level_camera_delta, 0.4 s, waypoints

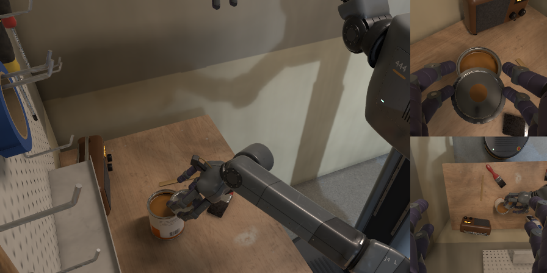R 13 355 936, 0 100 0, 38 0 -92, 151, tips 22 -87 176, 22 87 176, -22 87 176, -22 -87 176. L -63 835 663, -68 71 19, 27 0 96, 70, tips 22 45 176, 22 -44 176, -22 -50 176, -22 51 176. Camera 1009, 0 68 74, 100 0 0

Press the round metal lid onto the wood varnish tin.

R500500500 L475501507500500500501t500500500i500500500m500540489r500460490
